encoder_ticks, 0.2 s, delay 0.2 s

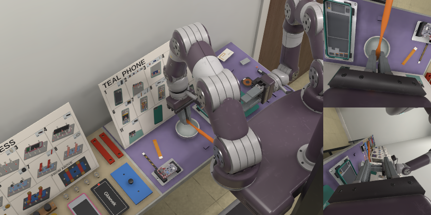R joints 31 56 52 85 -120 -83 79, 272 -93 134, 0 100 -1, 1 1 100, 40. L joints -16 50 19 93 7 32 10, 394 74 67, -23 0 -97, 0 100 0, 12. Torso joints 801. Base. Camera -296 679 1401, 48 -35 -81, -63 -77 -4
2401,2687,2638,3013,677,1103,2952,40,1860,2611,2265,3105,2131,2407,2158,12,801,0,0,2048

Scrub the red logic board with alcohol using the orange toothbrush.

2401,2687,2639,3013,677,1104,2951,40,1918,2531,2330,3220,2111,2258,2115,0,801,0,0,2048
